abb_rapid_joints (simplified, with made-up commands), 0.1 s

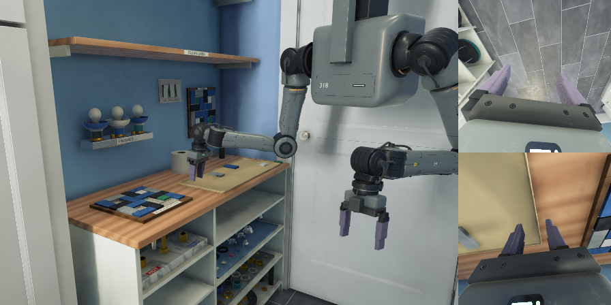R joints -4 6 37 103 24 -96 8, 321 -559 54, 6 -14 -99, 93 37 1, 45. L joints -29 16 -16 131 12 -95 9, 267 218 55, 9 5 -100, 2 100 5, 94. Torso joints 535. Base. Camera 1032 674 465, -57 -79 -21, -81 59 0
T_ROB_R: MoveAbsJ [-3.9,5.6,37.2,103.2,24.2,-96.3,7.7], v10, fine, tool0;
T_ROB_R: g_MoveTo 44.9;
T_ROB_L: MoveAbsJ [-28.5,15.6,-16.2,130.5,11.7,-95.1,8.9], v10, fine, tool0;
T_ROB_L: g_MoveTo 94.0;
Set_torso [535.4];
Set_base [0.0,0.0,0.0];

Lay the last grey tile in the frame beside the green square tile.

T_ROB_R: MoveAbsJ [-4.2,3.6,45.7,104.0,22.3,-95.9,0.9], v400, fine, tool0;
T_ROB_L: MoveAbsJ [-28.5,15.7,-16.2,130.5,11.7,-95.1,9.0], v10, fine, tool0;
